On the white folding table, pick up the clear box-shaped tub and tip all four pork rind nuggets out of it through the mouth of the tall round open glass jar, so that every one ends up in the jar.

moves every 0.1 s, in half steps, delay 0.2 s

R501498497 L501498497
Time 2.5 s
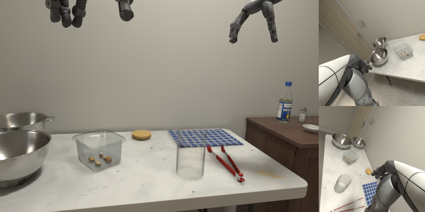C512 R572483431500600500417500555104t509490633i525612635m507613635r489613631e665481419 L478486335500600500583500445104t509510633i525388635m506387635r489387631e472461242

hold
R500504506499504503500
R497512522496508506500
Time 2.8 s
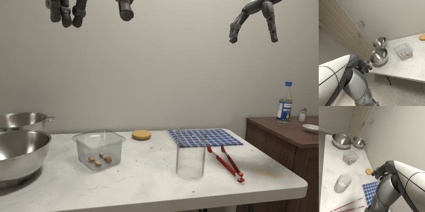C512 R572483431500600500417500555104t509490633i525612635m507613635r489613631e665481419 L478486335500600500583500445104t509510633i525388635m506387635r489387631e472461242

R495524540494514507500
R491536557491518510500
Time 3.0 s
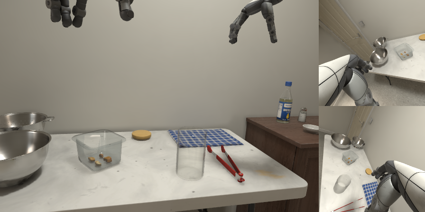C512 R572484432499600499417500556104t509490633i525612635m507613635r489613631e665482420 L478486335500600500583500445104t509510633i525388635m506387635r489387631e472461242

R484550568489522510500e493550526
R475564577488526513500e483564534
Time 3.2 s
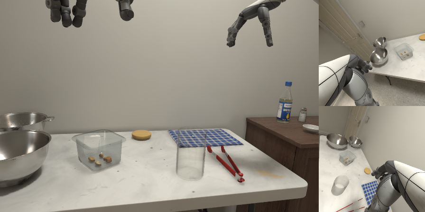C512 R571487438496600496421499561104t509490633i525612635m507613635r489613631e665484421 L478486335500600500583500445104t509510633i525388635m506387635r489387631e472461242

R461580580486528514500e473570537
R447598581483530513500e463574539
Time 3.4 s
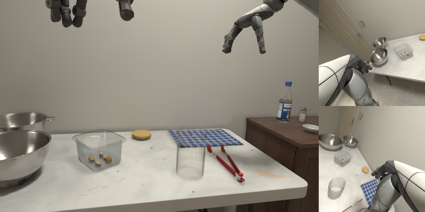C512 R569493445491599492426499567104t509490633i525612635m507613635r489613631e664490424 L478486335500600500583500445104t509510633i525388635m506387635r489387631e472461242

R429610575484528510500e446580543
R406622562486524507500
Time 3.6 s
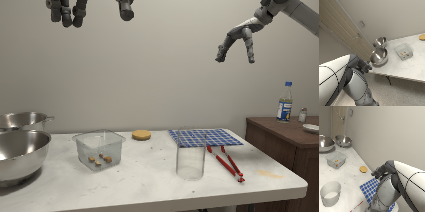C512 R565502454486598487433500575104t509490633i525612635m507613635r489613631e662497427 L478486335500600500583500445104t509510633i525388635m506387635r489387631e472461242

R382628545489522506500
R362630525494518502500e394568537 Le499504503
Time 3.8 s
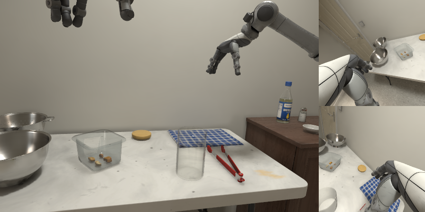C512 R557514462481597482441503581104t509490633i525612635m507613635r489613631e657505432 L478486335500600500583500445104t509510633i525388635m506387635r489387631e472461242

R345626501500514500500e379556531
R334618478504508501500e370546522
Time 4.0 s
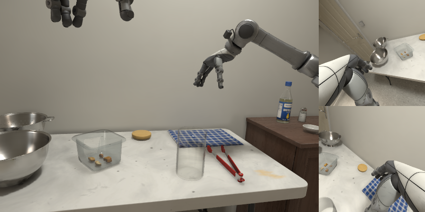C512 R544528467479596480447506585104t509490633i525612635m507613635r489613631e648513436 L478486335500600500583500445104t509510633i525388635m506387635r489387631e472461242

R328606456511504500500e360532513
R329592439518498498500e354518502
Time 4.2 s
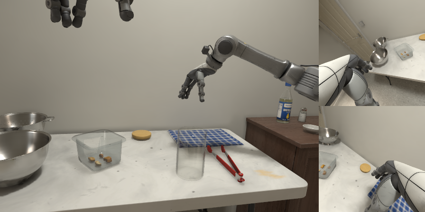C512 R527541467479596480451507587104t509490633i525612635m507613635r489613631e636519440 L478486335500600499583500445104t509510633i525388635m506387635r489387631e472461242

R332576425523494500500e352502492
R342556417529492502500e355486481 L501498496
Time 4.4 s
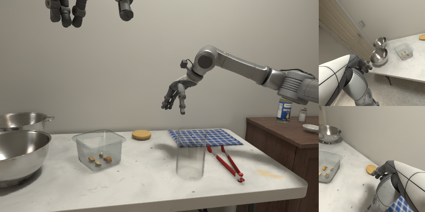C512 R509553463480597483451505587104t509490633i525612635m507613635r489613631e621522442 L478486335500600499583500445104t509510633i525388635m506387635r489387631e472461242

R358540416531488504500e366480472
R373524416534486505500e374470465 Le496500501
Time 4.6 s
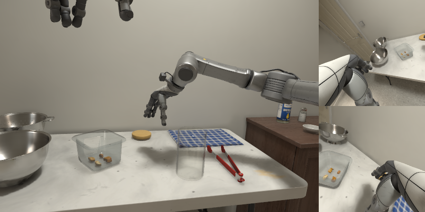C512 R492561455481598491449498586104t509490633i525612635m507613635r489613631e606523441 L478486335500600499583500445104t509510633i525388635m506387635r489387631e472461242

R390516421534486505500e386466461
R406508430532486505500e402472459
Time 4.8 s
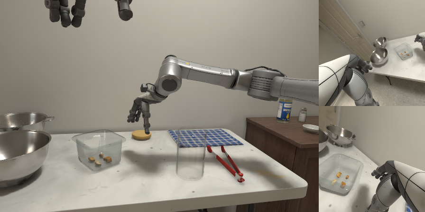C512 R478564448481598501445489583104t509490633i525612635m507613635r489613631e592520439 L477485335500600499583500445104t509510633i525388635m506387635r489387631e472461242

R420496440530486506500e419466459
R439494450525486506500e431470463
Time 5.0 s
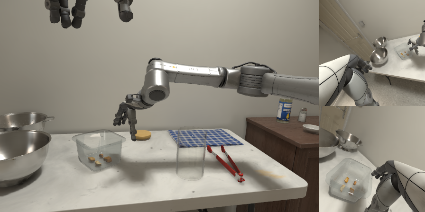C512 R466567440479597511441478578104t509490633i525612635m507613635r489613631e581517435 L478486335500600500583500445104t509510633i525388635m506387635r489387631e472461242

R454492462519488506500e451480471
R470492475512492504500e469486479
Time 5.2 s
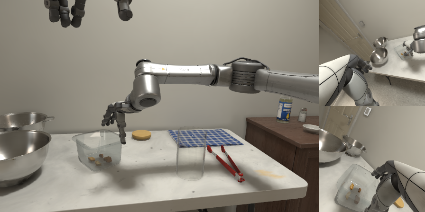C512 R458566435477595520438470572104t509490633i525612635m507613635r489613631e572513431 L477486335500600500583500445104t509510633i525388635m506387635r489387631e472461242

R484494487507496502500e476494486
hold
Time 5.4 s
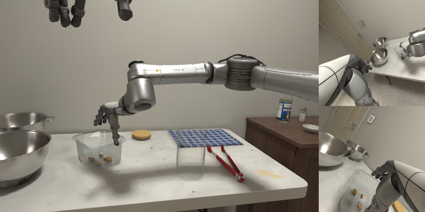C512 R454566432475593525435465568104t509490633i525612635m507613635r489613631e567510428 L477486334500600500583500445104t509510633i525388635m506387635r489387631e472461242

R501498497
R504498499501500502500
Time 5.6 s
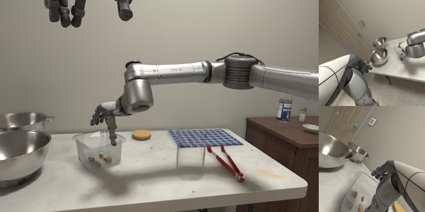C512 R452565431474593526435463566104t509490633i525612635m507613635r489613631e565509427 L477486334500600500583500445104t509510633i525388635m506387635r489387631e472461242

hold
R502502499t500502501i500498501m500498500r500498500
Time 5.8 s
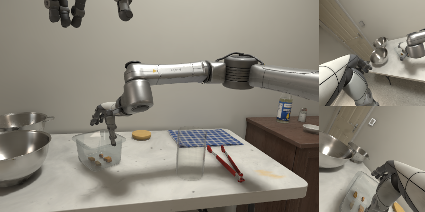C512 R452565431474593527435463566104t509490633i525612635m507613635r489613631e565509427 L477486334500600500583500445104t509510633i525388635m506387635r489387631e472461242

R501516497t501505501i500495501m500494500r500494500
R503534497t501508500i500492500m500491500r500491500
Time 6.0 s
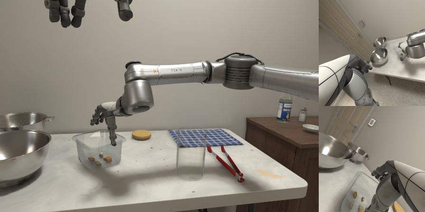C512 R452565431474593527435462566104t509490633i525612635m507613635r489613631e565509427 L477486334500600500583500445104t509510633i525388635m506387635r489387631e472461242

R504554499t502509500i500492499m500490500r500490500
R503568501t502510500m500490500r500490500
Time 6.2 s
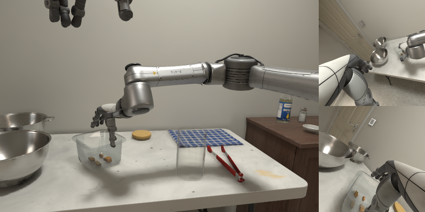C512 R452568431474593527435462566097t509494634i525606637m506609635r489609631e565510427 L478486334500600500583500445104t509510633i525388635m506387635r489387631e472461242

R499572503t502510500i500494499m500490500r500490500
R497566503t502510500i500493500m500489500r500490500
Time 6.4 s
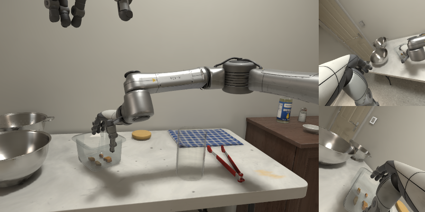C512 R452574431474593527435463566085t510500634i525601636m506602635r489602631e564513426 L477486334500600500583500445104t509510633i525388635m506387635r489387631e472461242

R496550506t502511500i500490500m500489500r500489500
R495534504t502511500i500490500m500489500r500489500
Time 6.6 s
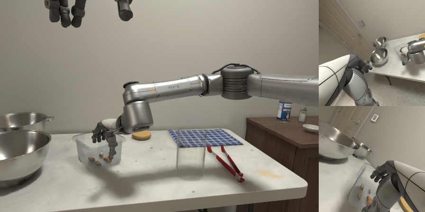C512 R452582431474593527435463566074t511507634i525598635m506595635r489595631e563517426 L477486335500600500583500445104t509510633i525388635m506387635r489387631e472461242

R498514501t502511500i500489500m500489500r500489500
Rt502509500i500489500m500489500r500490500
